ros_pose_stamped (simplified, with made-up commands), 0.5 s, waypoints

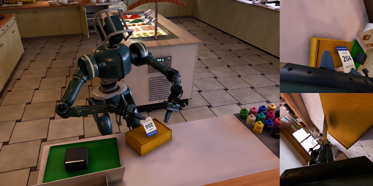R 481 -74 929, 61 69 -39, -53 -1 -85, 0. L 555 49 898, 14 -50 -85, -9 -86 50, 0. Base. Camera 1411 -782 1790, -70 51 -50, 60 80 -2
right_pose: {position: {x: 0.4811, y: -0.0738, z: 0.9293}, orientation: {x: -0.704, y: 0.445, z: -0.088, w: 0.547}}
right_gripper: {position: 0.0002}
left_pose: {position: {x: 0.5549, y: 0.0494, z: 0.8980}, orientation: {x: 0.962, y: -0.027, z: 0.080, w: 0.260}}
left_gripper: {position: 0.0000}
base: {forward: 0.0000, left: 0.0000, turn_left: 0.000}

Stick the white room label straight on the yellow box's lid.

right_pose: {position: {x: 0.4734, y: -0.0729, z: 0.9153}, orientation: {x: -0.709, y: 0.436, z: -0.081, w: 0.548}}
right_gripper: {position: 0.0000}
left_pose: {position: {x: 0.5538, y: 0.0166, z: 0.8940}, orientation: {x: 0.962, y: -0.027, z: 0.080, w: 0.260}}
base: {forward: -0.0002, left: -0.0001, turn_left: 0.001}
